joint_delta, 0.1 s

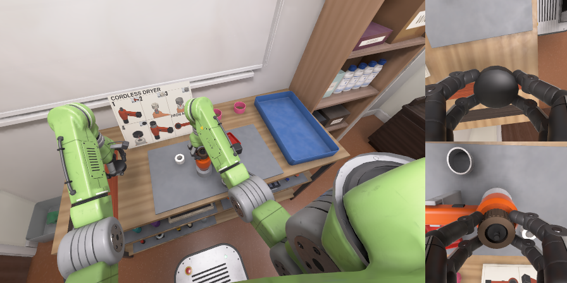R joints -12 -7 67 52 121 146 40, 513 -105 187, 0 -1 -100, -7 100 -1, 32, tips 18 -24 147, 18 24 147, -18 25 147, -18 -24 147. L joints 4 -12 84 45 108 162 94, 504 226 253, 0 -1 -100, -98 18 0, 40, tips 19 27 145, 18 -28 146, -18 -27 146, -18 28 146. Torso joints 812. Base. Head -17 53. Camera 104 -21 829, 57 -18 -80, -30 -95 0

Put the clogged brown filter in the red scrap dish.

R499498546473469538470483t500514495i500480492m500480493r500519493 L500500500500500500500486t499475490i503538483m504534486r504463484 B500500500
